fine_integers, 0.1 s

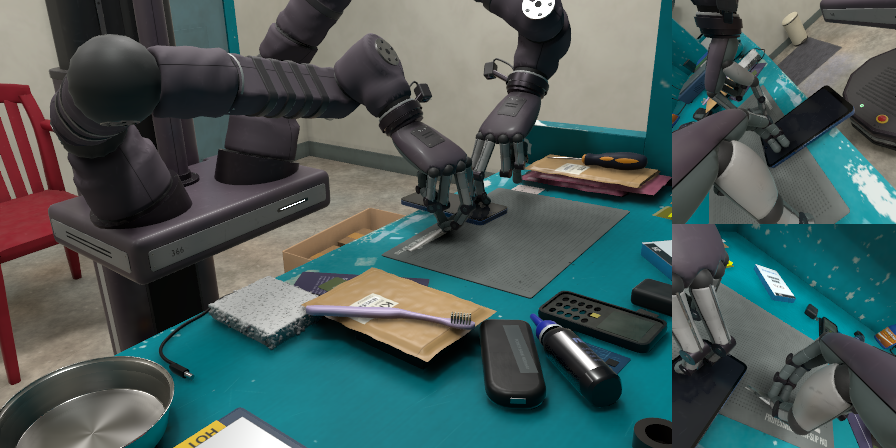R 558 76 783, 2 7 -100, 100 -7 2, 0, tips 15 37 138, 23 46 139, 7 48 140, -9 36 58, -23 36 52. L 554 240 789, 1 7 -100, 6 100 7, 87, tips 15 9 140, 24 -92 140, 7 -93 140, -9 -32 70, -22 -31 62. Camera 1054 -662 1136, -65 67 -37, 73 68 -7
55823,7567,78333,-22694,-21191,-957,0,1545,3697,13815,2323,4567,13906,676,4752,13980,-894,3632,5765,-2265,3552,5199,55364,23989,78882,1004,31313,1078,8660,1498,889,13989,2386,-9226,14045,653,-9317,14040,-885,-3227,6976,-2246,-3145,6227

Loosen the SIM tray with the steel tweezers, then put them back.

56160,8340,78417,-22684,-21196,-956,0,1624,4831,13412,2192,4115,13698,603,4051,13584,-891,3603,5822,-2297,3559,5236,55256,24086,78369,1004,31335,1363,8709,1491,828,13985,2356,-9310,14070,652,-9217,14140,-887,-3226,6986,-2246,-3138,6227
